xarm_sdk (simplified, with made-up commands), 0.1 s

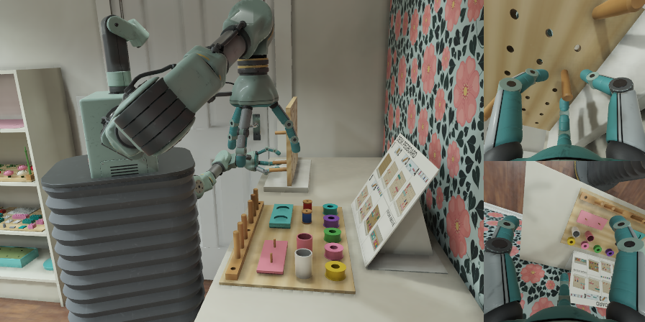R 304 -410 351, 0 0 -100, 57 82 0, 142, tips 0 -82 147, 71 41 147, -71 41 147. L 606 391 86, 91 -41 -2, -35 -75 -56, 58, tips 0 37 147, 32 -18 147, -32 -19 147. Base. Camera 119 -1125 530, 20 94 -26, 97 -22 -5
right.set_servo_cartesian([304.3, -410.3, 350.8, 179.9, -0.2, 145.2])
right.set_gripper_position(850)
right.move_thumb(0.0, -81.9, 146.7)
right.move_index(70.7, 40.8, 146.7)
right.move_middle(-70.7, 40.8, 146.7)
left.set_servo_cartesian([606.2, 390.7, 86.2, -91.6, -56.0, -112.8])
left.set_gripper_position(346)
left.move_thumb(0.0, 36.8, 146.8)
left.move_index(31.9, -18.4, 146.9)
left.move_middle(-32.0, -18.6, 146.9)
base.move(0.0, 0.0, 0.0)

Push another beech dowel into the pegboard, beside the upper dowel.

right.set_servo_cartesian([304.4, -410.1, 350.9, 180.0, -0.2, 145.2])
right.move_thumb(0.0, -81.8, 146.7)
right.move_index(70.7, 40.8, 146.8)
left.set_servo_cartesian([591.6, 396.8, 87.0, -91.6, -56.0, -112.8])
left.set_gripper_position(348)
left.move_thumb(0.0, 36.9, 146.8)
left.move_index(31.4, -18.1, 146.8)
left.move_middle(-32.2, -18.5, 146.9)
base.move(0.1, 0.1, 0.0)
